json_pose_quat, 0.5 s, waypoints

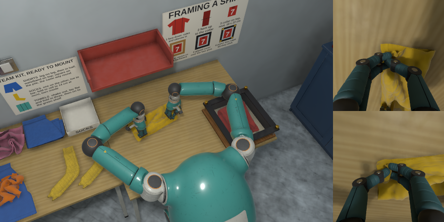R 537 -72 36, -1 1 -100, -16 99 1, 0, tips 0 -5 142, 12 8 144, -12 8 144. L 495 150 37, -1 0 -100, 98 19 -1, 0, tips 0 -1 140, 12 -1 144, -12 0 143. Base. Camera -378 395 1491, 53 -25 -81, -41 -91 1
{"right": {"position": [0.537, -0.072, 0.036], "rotation": [0.004, 0.078, -0.997, -0.005], "gripper": 0.000, "thumb": [0.000, -0.005, 0.142], "index": [0.012, 0.008, 0.144], "middle": [-0.012, 0.008, 0.144]}, "left": {"position": [0.495, 0.150, 0.037], "rotation": [0.006, -0.636, -0.772, 0.003], "gripper": 0.000, "thumb": [0.000, -0.001, 0.140], "index": [0.012, -0.001, 0.144], "middle": [-0.012, 0.000, 0.143]}, "base": [0.000, 0.000, 0.000]}

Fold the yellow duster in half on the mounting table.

{"right": {"position": [0.536, -0.071, 0.033], "rotation": [0.006, 0.076, -0.997, -0.004], "thumb": [0.000, 0.010, 0.132], "index": [0.012, -0.005, 0.138], "middle": [-0.012, -0.005, 0.138]}, "left": {"position": [0.498, 0.155, 0.029], "rotation": [0.005, -0.636, -0.772, -0.001], "thumb": [0.000, -0.013, 0.133], "index": [0.012, 0.011, 0.137], "middle": [-0.012, 0.010, 0.138]}}
